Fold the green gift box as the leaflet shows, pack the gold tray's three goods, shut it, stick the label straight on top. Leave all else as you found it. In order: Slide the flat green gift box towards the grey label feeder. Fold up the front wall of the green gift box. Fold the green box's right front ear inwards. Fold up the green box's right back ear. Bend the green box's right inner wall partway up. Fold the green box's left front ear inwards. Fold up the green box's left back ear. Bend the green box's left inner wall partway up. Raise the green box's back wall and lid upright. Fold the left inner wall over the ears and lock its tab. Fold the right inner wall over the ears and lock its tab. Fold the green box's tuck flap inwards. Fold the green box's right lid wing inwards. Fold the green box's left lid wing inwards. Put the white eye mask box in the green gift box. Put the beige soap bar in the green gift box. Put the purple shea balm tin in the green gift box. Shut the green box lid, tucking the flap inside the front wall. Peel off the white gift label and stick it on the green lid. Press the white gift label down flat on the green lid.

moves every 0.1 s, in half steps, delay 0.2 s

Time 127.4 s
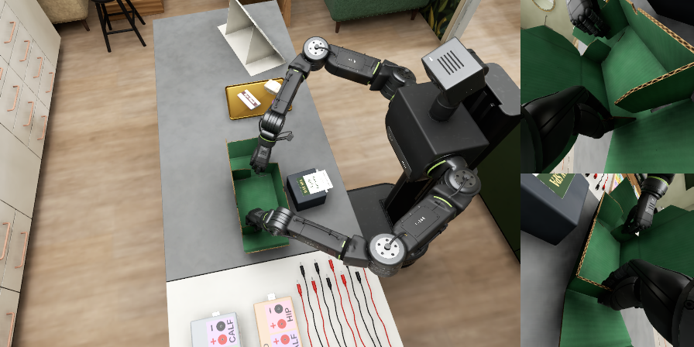C560 R489774418476596513476507403001t512534605i520545605m505549605r492534555l482533550e541708495 L484775359472594479552496415000t509465603i514457604m505462553r491464547l482464543e573721316

R492506497498500490500r500500498 Lt510471484
R484512496495500477500r500500498l500500498
R479520493495500469500r499500498l500500498
R477522490491500464500
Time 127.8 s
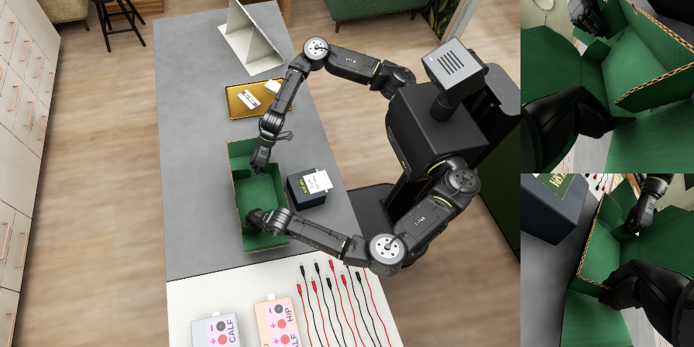C560 R489774418477597512476507403000t512535604i519544605m505549605r492534552l483533547e541709495 L484775358472594479552496415000t509465603i514457604m505462553r491464547l482464543e573721316

R479524491491500464500r500500498l500500498
R483526493491500468500
R489526494493500479500
R494526497t504515495m499491496r500501498l500501499
